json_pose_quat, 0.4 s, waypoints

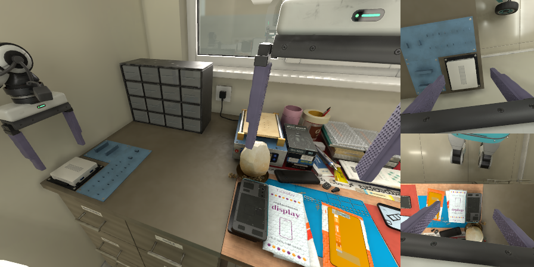R 372 -2 287, 0 0 -100, 0 100 0, 128. L 302 587 118, 0 1 -100, -99 -14 0, 110. Base. Camera 149 41 429, 75 39 -53, 46 -89 0
{"right": {"position": [0.372, -0.002, 0.287], "rotation": [0.000, 0.000, -1.000, 0.000], "gripper": 0.128}, "left": {"position": [0.302, 0.587, 0.118], "rotation": [0.002, -0.756, 0.655, 0.002], "gripper": 0.110}, "base": [0.000, 0.000, 0.000]}

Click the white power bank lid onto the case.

{"left": {"position": [0.303, 0.585, 0.120], "rotation": [0.001, -0.755, 0.655, -0.001]}}
